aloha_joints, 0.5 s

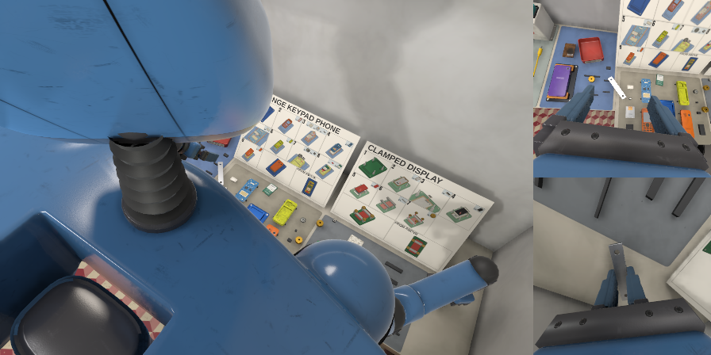R joints 36 33 60 0 -92 17, 527 -537 848, 1 -1 -100, 80 60 0, 19. L joints 29 -5 138 22 -98 154, 453 328 1029, 64 -7 -77, -11 -99 0, 94. Torso joints 713. Base. Camera -91 -190 1879, 54 27 -80, 54 -84 8
[0.513, -0.091, 2.404, 0.390, -1.704, 2.695, 1.00, 0.622, 0.575, 1.049, 0.000, -1.613, 0.302, 0.21, 0.713, 0.000, 0.000, 0.000]

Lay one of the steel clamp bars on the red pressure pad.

[0.513, -0.092, 2.405, 0.390, -1.703, 2.695, 1.00, 0.439, 0.331, 1.570, 0.000, -1.892, 0.707, 0.10, 0.713, 0.000, 0.000, 0.000]
